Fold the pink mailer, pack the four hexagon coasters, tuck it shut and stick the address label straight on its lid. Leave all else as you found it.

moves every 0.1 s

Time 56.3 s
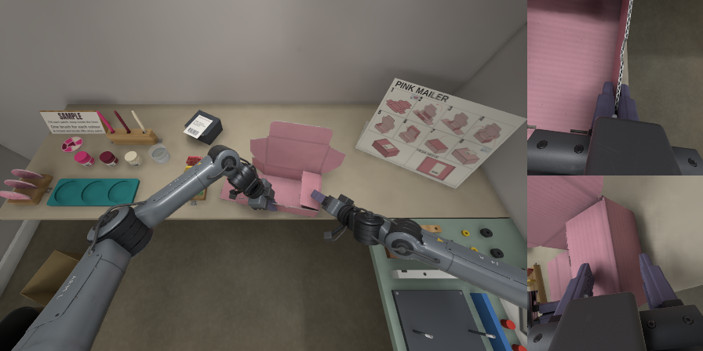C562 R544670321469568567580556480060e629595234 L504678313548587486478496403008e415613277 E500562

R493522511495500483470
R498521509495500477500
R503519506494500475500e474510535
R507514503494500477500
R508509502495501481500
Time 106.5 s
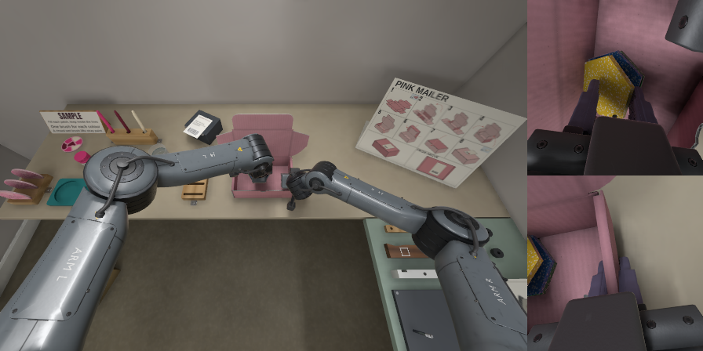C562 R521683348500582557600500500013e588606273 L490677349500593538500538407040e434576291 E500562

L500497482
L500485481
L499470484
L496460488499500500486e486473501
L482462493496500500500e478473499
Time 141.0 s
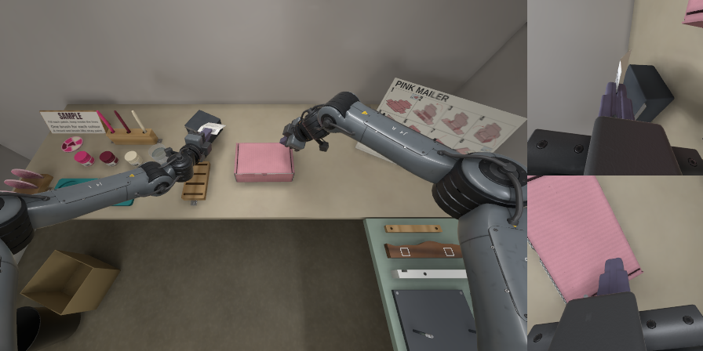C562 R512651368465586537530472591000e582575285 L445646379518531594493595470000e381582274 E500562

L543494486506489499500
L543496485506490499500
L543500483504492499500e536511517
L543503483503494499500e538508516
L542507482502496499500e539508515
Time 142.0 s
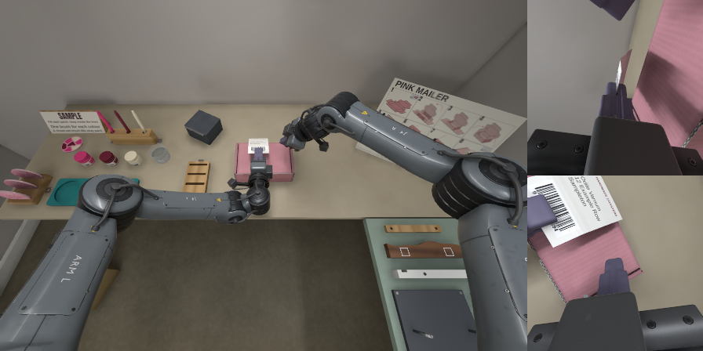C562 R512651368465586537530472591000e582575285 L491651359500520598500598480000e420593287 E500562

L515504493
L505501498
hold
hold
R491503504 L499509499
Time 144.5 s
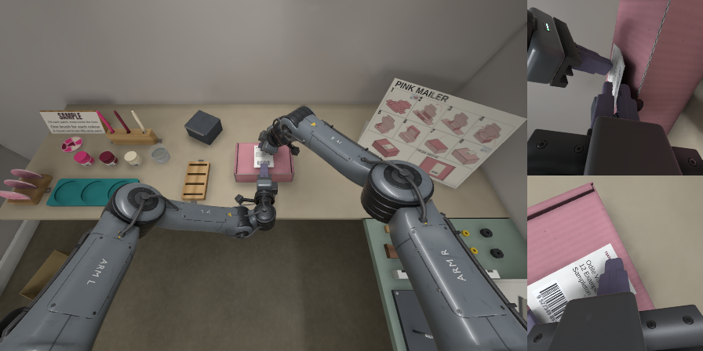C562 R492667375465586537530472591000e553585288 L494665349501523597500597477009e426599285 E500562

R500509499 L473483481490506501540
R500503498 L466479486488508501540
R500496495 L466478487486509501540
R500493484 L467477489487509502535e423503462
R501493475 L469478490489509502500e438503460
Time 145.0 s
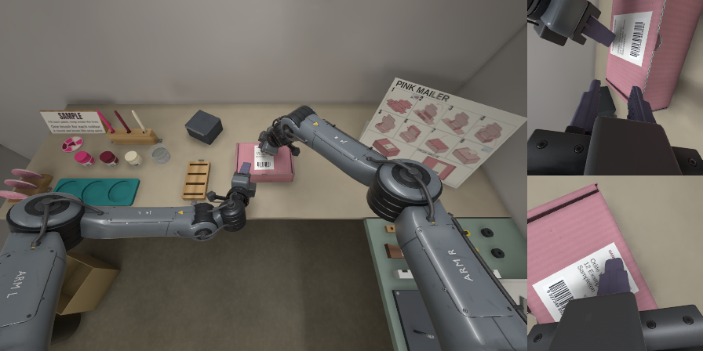C562 R492666374465586537530472591000e558584288 L479655342512543590493590458037e389594275 E500562

R502498478 L472480492489508501500e453502463
R501504487 L473484492490506501500
R499509494 L480489495493504501500
R500512498 L492496498
R501510500
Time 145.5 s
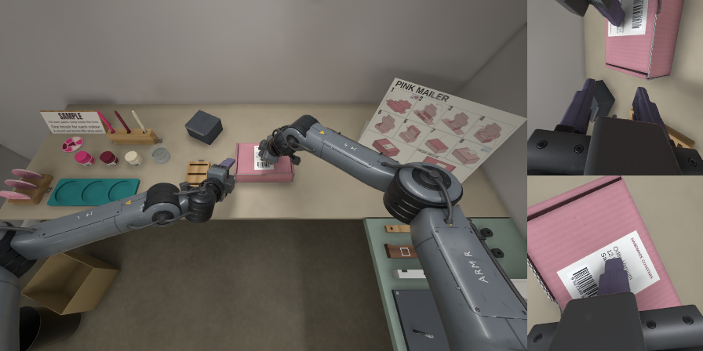C562 R492668365465586537530472591000e565586287 L466646338521557579485582445050e373593263 E500562

R501510500 L500501500
R501511500
hold
R501506500
R501498499
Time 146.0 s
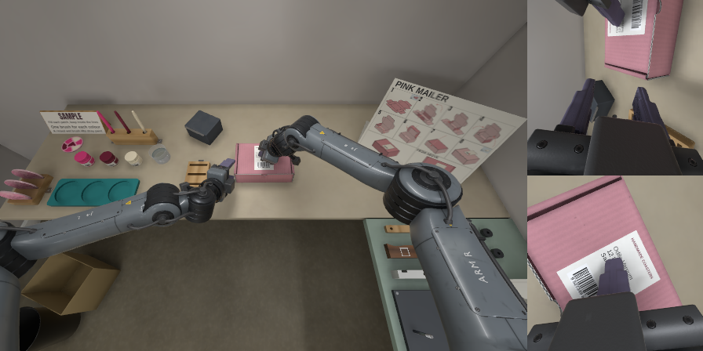C562 R492667365465586537530473591000e565586287 L466646338521557579485582445050e373593263 E500562

R501493489e511493500
R501492475e522493498
R501497475
R500504485
R499509494
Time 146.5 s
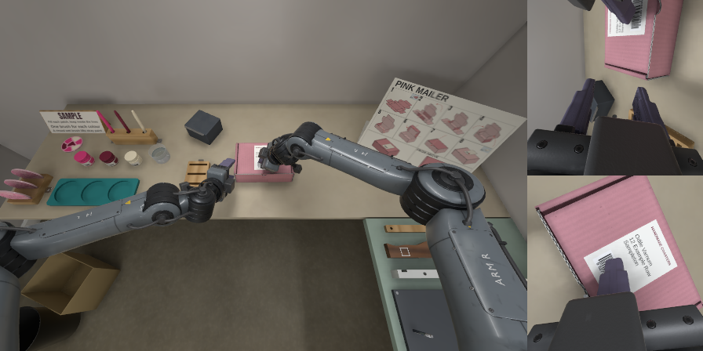C562 R492666356465586537530472591000e573584286 L466646338521557579485582445050e373593263 E500562

R500512499 L500500500
R501511500
R501510500
R501511500
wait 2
R501499500
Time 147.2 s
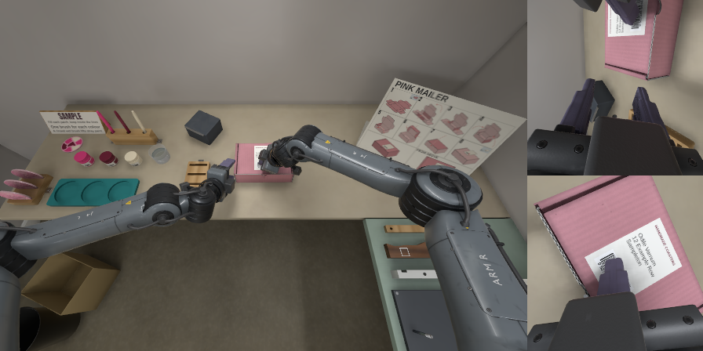C562 R492668356465586537530472591000e573586286 L466646338521557579485582445050e373594263 E500562

R502487499500500499540
R507474497500500500540
R516469494500500500540
R528476489500500500540e532483493
R537484484500500500538
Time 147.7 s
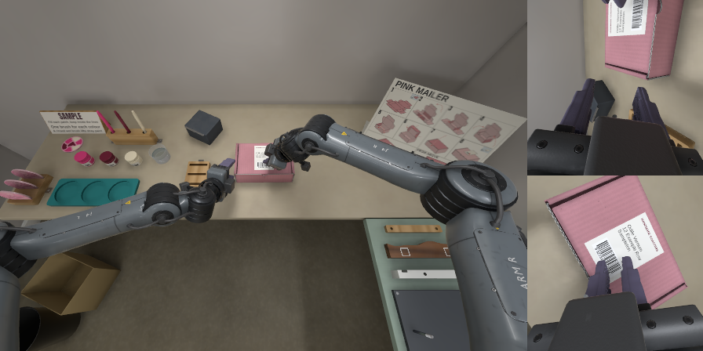C562 R497657354465586537530472591019e582579284 L466646338521557579485582445050e373593263 E500562

R541488481
R541489481
R541490482
R541490482
R536491484
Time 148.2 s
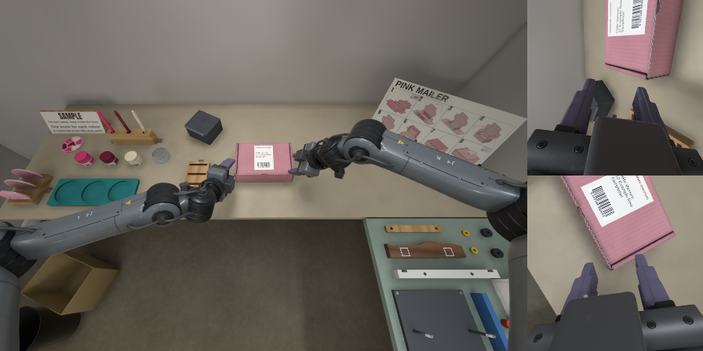C562 R522650342465586538530472591050e605576273 L466646338521557579485582445050e373593263 E500562

R527493487e522492483
R514496493
hold
R500501500
hold
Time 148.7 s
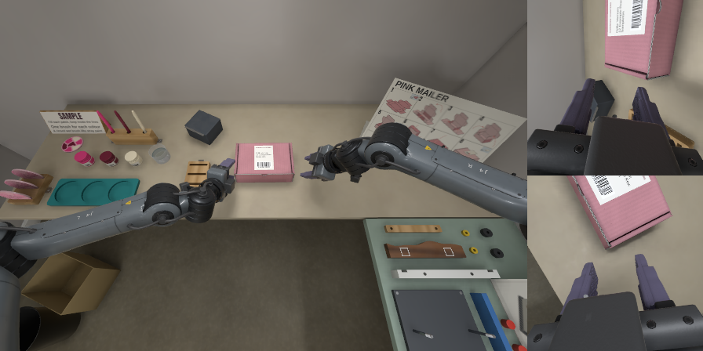C562 R530648339465586537530472591050e611574267 L466646338521557579485582445050e373593263 E500562

hold
hold
hold
hold
hold
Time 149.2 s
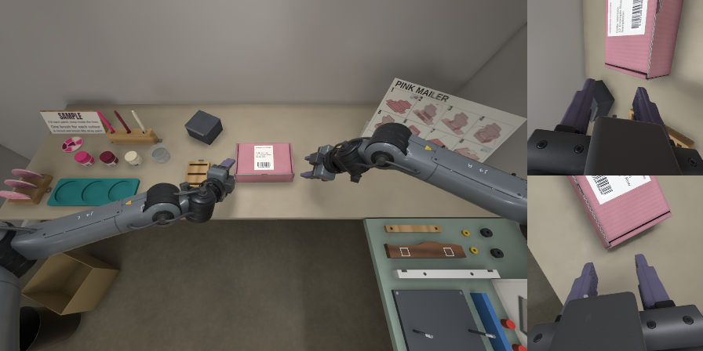C562 R530648339465586537530472591050e611574268 L466646338521557579485582445050e373593263 E500562

hold
hold
hold
hold
hold
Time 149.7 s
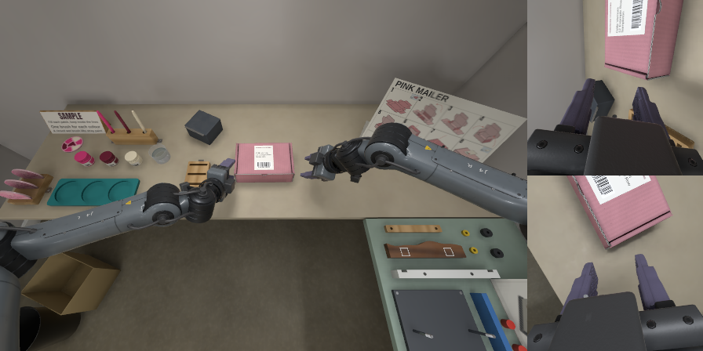C562 R530648339465586537530472591050e611574268 L466646338521557579485582445050e373593263 E500562

done
